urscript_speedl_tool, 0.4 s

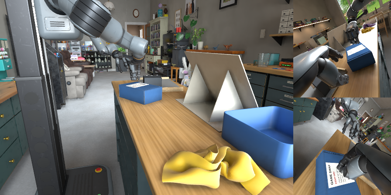R -73 174 1007, -3 98 17, -18 -18 97, 0, tips 15 48 121, 24 50 124, 6 51 124, -13 52 121. L -159 158 1240, 16 91 -39, -74 37 56, 59, tips 18 -28 122, 29 -104 124, 6 -105 125, -13 -40 66. Base. Camera 1096, 0 27 96, 100 1 0

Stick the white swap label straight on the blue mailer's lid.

speedl(in_tool([-0.031, -0.036, -0.032, 0.00, -0.03, 0.14]), a=5) # right
rq_move(255) # right
set_thumb([0.000, 0.000, 0.000]) # right
set_index([0.000, 0.000, 0.000]) # right
set_middle([0.000, 0.000, 0.000]) # right
set_ring([0.000, 0.000, 0.000]) # right
speedl(in_tool([0.000, 0.000, 0.000, 0.00, 0.00, 0.00]), a=5) # left
rq_move(97) # left
set_thumb([0.000, 0.000, 0.000]) # left
set_index([0.000, 0.000, 0.000]) # left
set_middle([0.000, 0.000, 0.000]) # left
set_ring([0.000, 0.000, 0.000]) # left
set_base([0.000, 0.000, 0.000])
